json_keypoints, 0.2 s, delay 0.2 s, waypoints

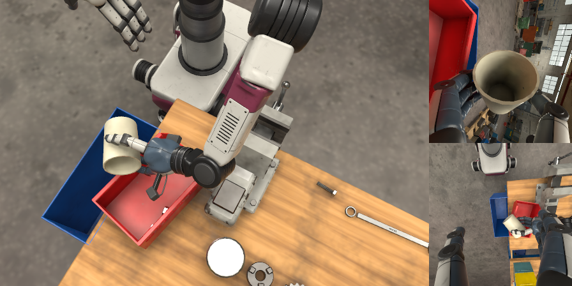R 458 47 447, 0 0 -100, 0 100 0, 126, tips 0 -75 145, 23 74 147, 0 74 147, -23 74 147. L 608 125 196, 16 -90 -41, 4 -41 91, 74, tips 0 51 145, 23 -40 147, 0 -41 147, -23 -39 146. Camera 768 436 1053, -30 -15 -94, -47 88 1
{"right": {"points": [457.7, 46.8, 567.1, 457.7, -26.3, 447.1, 457.7, 119.8, 447.1], "thumb": [0.0, -75.3, 145.1], "index": [23.0, 73.6, 146.7], "middle": [0.0, 73.6, 146.7], "ring": [-23.0, 73.6, 146.7]}, "left": {"points": [589.0, 233.2, 244.2, 609.7, 106.1, 238.4, 606.1, 144.1, 152.7], "thumb": [0.0, 50.7, 145.1], "index": [23.0, -39.8, 146.6], "middle": [0.0, -40.8, 146.6], "ring": [-23.0, -39.1, 146.5]}}

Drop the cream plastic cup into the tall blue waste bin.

{"right": {"points": [457.9, 46.6, 566.9, 457.8, -26.4, 446.9, 457.9, 119.7, 447.0]}, "left": {"points": [579.7, 203.0, 251.0, 581.2, 78.5, 229.3, 615.3, 114.7, 168.0], "thumb": [0.0, 32.6, 144.2], "index": [23.0, -28.6, 145.3], "middle": [0.0, -28.4, 145.3], "ring": [-23.0, -28.8, 145.2]}}
